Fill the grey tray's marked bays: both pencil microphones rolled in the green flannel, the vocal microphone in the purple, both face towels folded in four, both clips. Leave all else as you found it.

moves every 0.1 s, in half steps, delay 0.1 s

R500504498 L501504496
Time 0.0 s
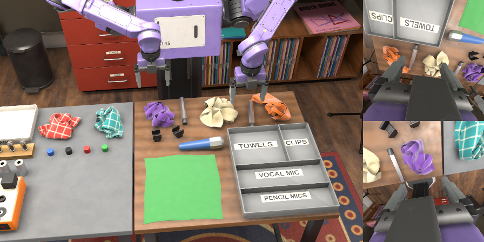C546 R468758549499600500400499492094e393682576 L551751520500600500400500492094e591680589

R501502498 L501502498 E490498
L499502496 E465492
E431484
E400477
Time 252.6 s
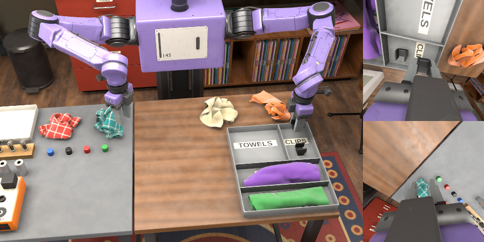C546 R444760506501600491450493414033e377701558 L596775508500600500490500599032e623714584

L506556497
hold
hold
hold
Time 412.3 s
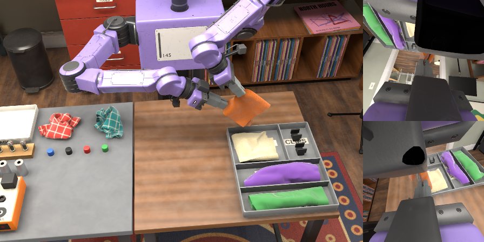C546 R532744506587549500500500400002e404731526 L544731506557582499500501600004e570673563

R488504496500502482500 L480496495500502482500
R491504495500502484500 L482496496500502486500
R494504497500500488500 L489498494500500488500e476490511
L491500495e486492512
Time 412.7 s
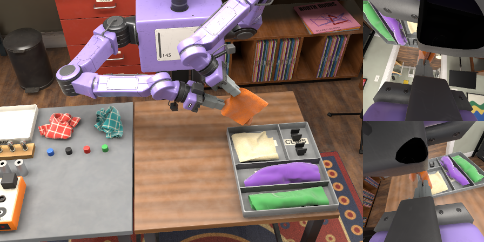C546 R530744506592538499498501400002e400737528 L540730506567574499502500600004e561672562

R499504496501500496500 L495502495501500496500
hold
L500502498
hold
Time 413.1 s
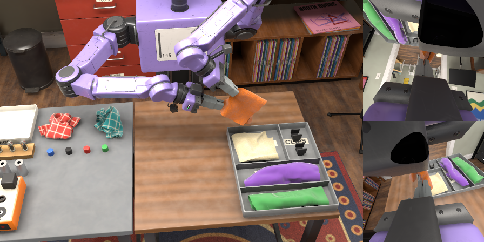C546 R529745506593536499498501400002e399739529 L539730506569573499502500600004e559672562

hold
hold
hold
hold
hold
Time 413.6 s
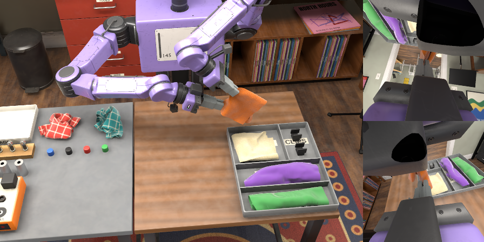C546 R529745506593536499498501400002e399739529 L539730506569573499502500600004e559672562

hold
hold
hold
hold
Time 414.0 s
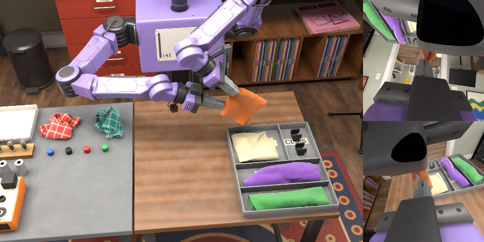C546 R529745506593536499498501400002e399739529 L539730506569573499502500600004e559672562

hold
hold
hold
R501504494500500500514
R501504492500500500528
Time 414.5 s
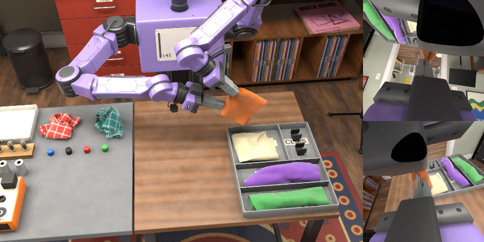C546 R529745506593536499498501400002e399739529 L539730506569573499502500600004e559672562

R503504490
R503504490500500500512
R503504490
R503504490
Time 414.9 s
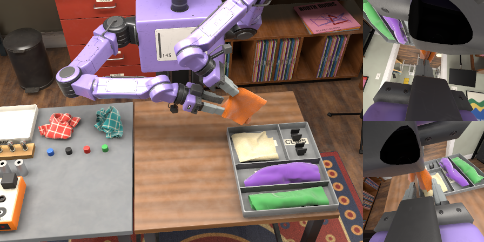C546 R530745505593536499498501400042e399739529 L539730506569573499502500600004e559672562

hold
R501504494
hold
hold
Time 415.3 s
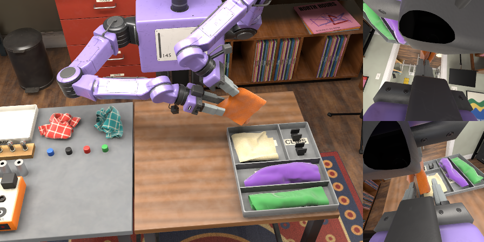C546 R530745505593536499498501400042e400739528 L539730506569573499502500600004e559672562

hold
hold
hold
R499504494
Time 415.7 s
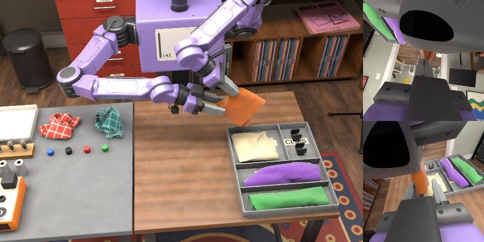C546 R530745505593536499498501400042e400739528 L539730506569573499502500600004e559672562

hold
hold
R501502496
hold
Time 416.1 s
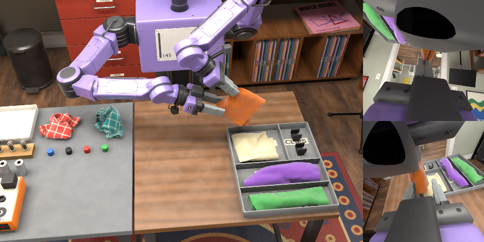C546 R530745504593536499498501400042e400740528 L539730506569573499502500600004e559672562

hold
hold
hold
hold
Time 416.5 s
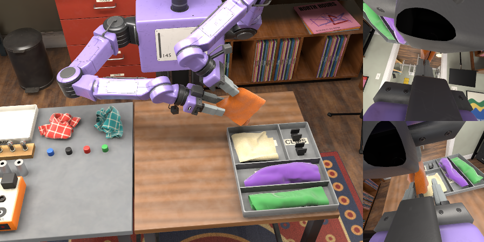C546 R530745504593536499498501400042e400739528 L539730506569573499502500600004e559672562

hold
hold
hold
hold
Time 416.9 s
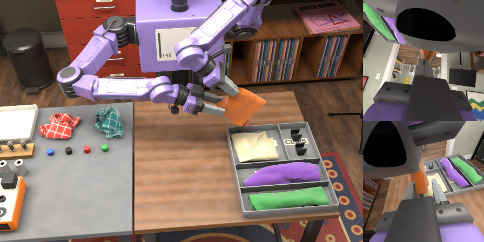C546 R530745504593536499498501400042e400739528 L539730506569573499502500600004e559672562

R503504496500500498500 L501504496501500496500
R505506497501500494500 L501504496499500492500
R508506499500500486500 L501504496500500486500
R510508499499500480504 L500502498498500482500
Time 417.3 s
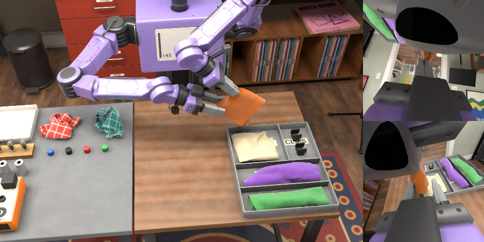C546 R530745504594535499498501400042e400740528 L539730506569572499502500600004e558672562

R514508500499500476500 L498502498499500476500
R516510498500500472500 L500502498500500472500
R518510498500500470500 L501502496500500470500
R518512498500500468503 L501502496500500470500
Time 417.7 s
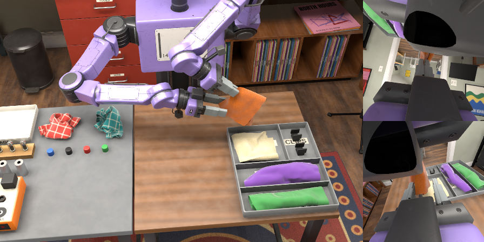C546 R532746505597524499499500400046e400747530 L539730506577564498502501600004e552672562

R516510498500500470500 L499502496500500472500
R514510500500500474500 L498502498500500474500
R510508497499500480500 L498502498499500480500
R508508497500502486500 L500502498500500486500
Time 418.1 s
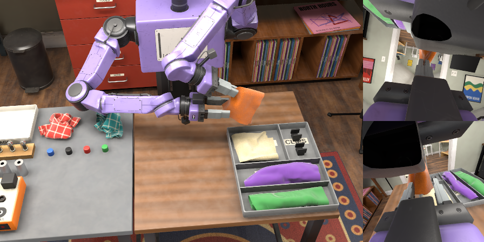C546 R536747506600505499499501400049e403761533 L539730506588548498502500600004e543673562

L501502496499500492500
L501504496501500496500
R501504496500500498500
hold
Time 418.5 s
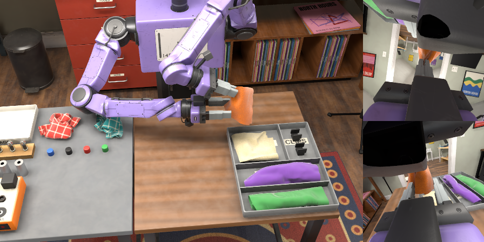C546 R537748506600498498498501400049e405766535 L539730506591542498502500600004e539674562

hold
hold
hold
hold
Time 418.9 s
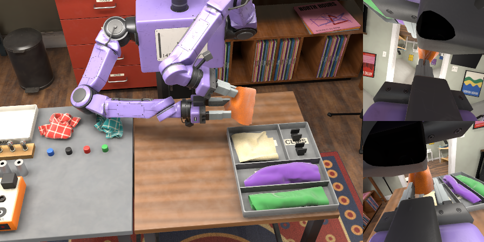C546 R537748506600498498498501400049e405767535 L539730506591542498502500600004e539674562

hold
hold
hold
hold
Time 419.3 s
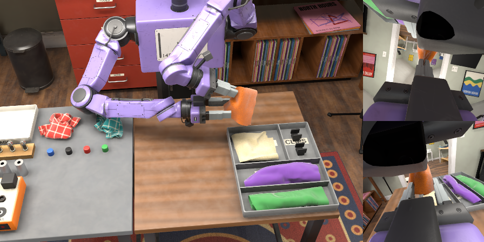C546 R537748506600498498498501400049e405767535 L539730506591542498502500600004e539674562

hold
hold
hold
hold
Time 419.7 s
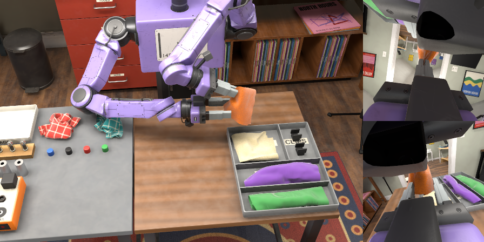C546 R537748506600498498498501400049e405767535 L539730506591542498502500600004e539674562

hold
hold
hold
hold
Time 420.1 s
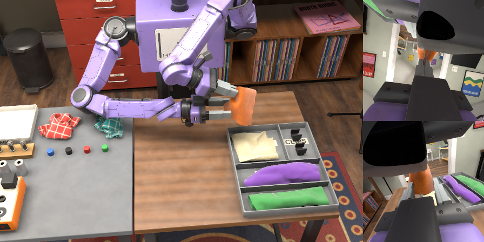C546 R537748506600498498498501400049e405767535 L539730506591542498502500600004e539674562

R497504495500500500497
R492504497500500500494
R488504496500500500494
R488504496500500500494e483496506
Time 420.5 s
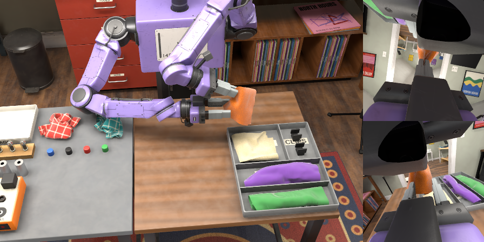C546 R536748506600498498498500400041e405767536 L539730506591542498502500600004e539674562

R490504497500500500494e485498506
R492504497500498502494
hold
R499504496500500500500
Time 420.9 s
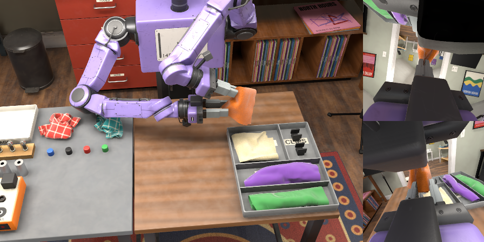C546 R534748506600498498498500400031e404768537 L539730506591542498502500600004e539674562

hold
R501504496500500500494
hold
R499504496500500500497
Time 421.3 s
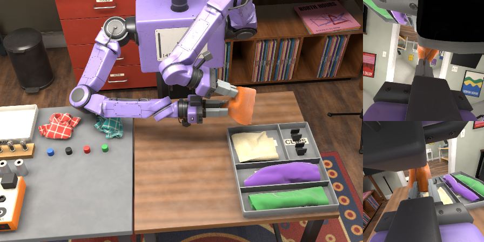C546 R534748506600498499499500400025e404768537 L539730506591542498502500600004e539674562

hold
R501504496500500500494
hold
hold
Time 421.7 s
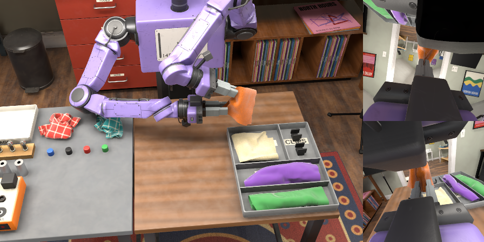C546 R534748506600498499499500400016e404768537 L539730506591542498502500600004e539674562

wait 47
R499504496500500500494
hold
hold
R501504496500500500497
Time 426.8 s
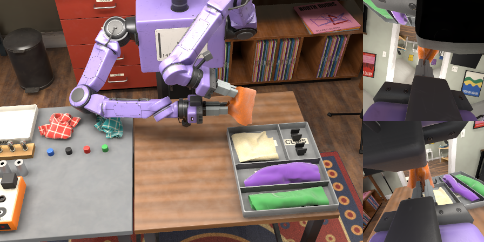C546 R534748506600498499499500400011e404768537 L539730506591542498502500600004e539674562

hold
R501504496500500500504
R501504496500500500497
R501504496500500500497
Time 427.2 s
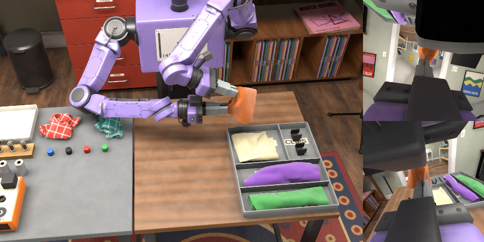C546 R534748506600498499499500400007e404768537 L539730506591542498502500600004e539674562

R501504496500500500497
hold
hold
R501504496500500500504
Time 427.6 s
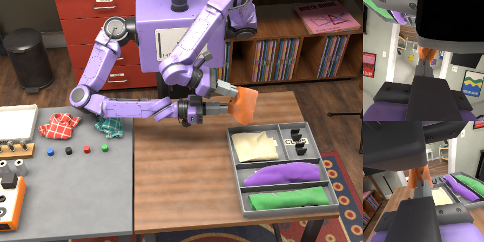C546 R534748506600498499499500400004e404768537 L539730506591542498502500600004e539674562

hold
hold
hold
hold
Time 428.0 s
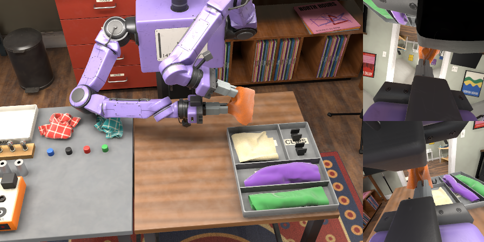C546 R534748506600498499499500400004e404768537 L539730506591542498502500600004e539674562

hold
hold
hold
hold
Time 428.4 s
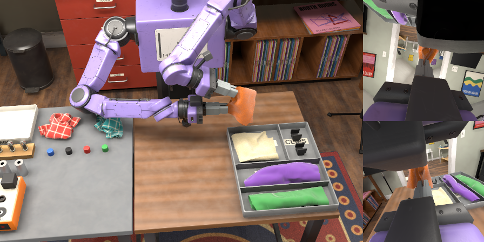C546 R534748506600498499499500400004e404768537 L539730506591542498502500600004e539674562

hold
hold
hold
R499502496502500502500 L500502498500500502500
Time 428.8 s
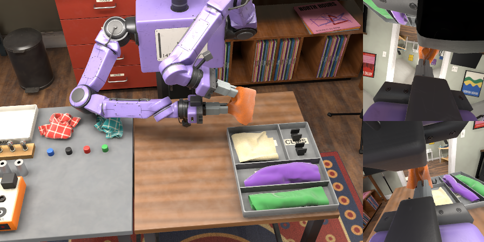C546 R534748506600498499499500400004e404768537 L539730506591542498502500600004e539674562

R500502498501500504500 L502504498499500504500
R500502500501500508500 L504504501499500506500e520484517
R501500504501500510500 L506506503501498510500
R501500506500498514500 L507506507500498514500
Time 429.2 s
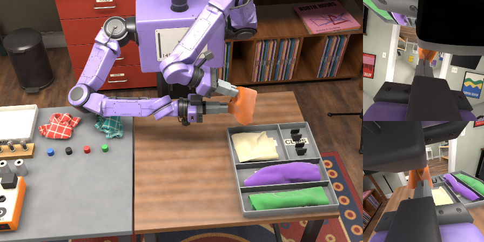C546 R534748507600501499499500400004e403766536 L540730506590544498502501600004e541673562

R501500506500498518500 L511508508502498518500
R501500508499498522500 L513508510501498520500
R501498508501500524500 L515508512501498524500
R501498510500500526500 L515508512500498526500
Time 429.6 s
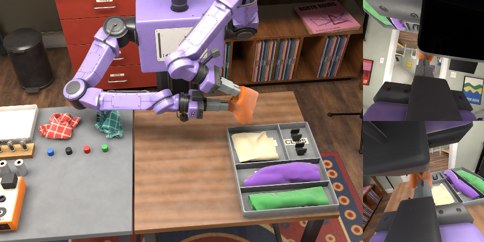C546 R534747508599511499499500400004e401757532 L542731508585553499501500600004e547672563

R500498512500498528500 L514508514500498528500
R500498512500498530500 L516508514500498528500
R500498512500498530500e502420486 L516510516500498530500e579488529
R500498512500498530500e508426489 L516510514500498530500
